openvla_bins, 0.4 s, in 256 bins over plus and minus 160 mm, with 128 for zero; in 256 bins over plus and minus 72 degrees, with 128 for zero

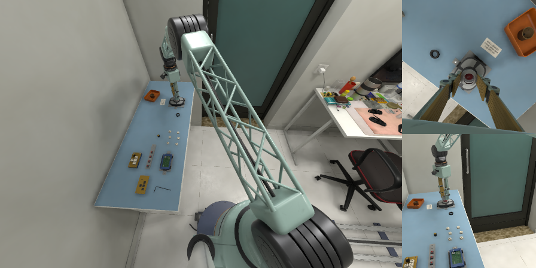R -215 -330 1143, 0 56 83, -49 -72 49, 50. Camera 845, 0 -56 -83

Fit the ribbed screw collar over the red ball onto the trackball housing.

128 136 140 128 118 113 59
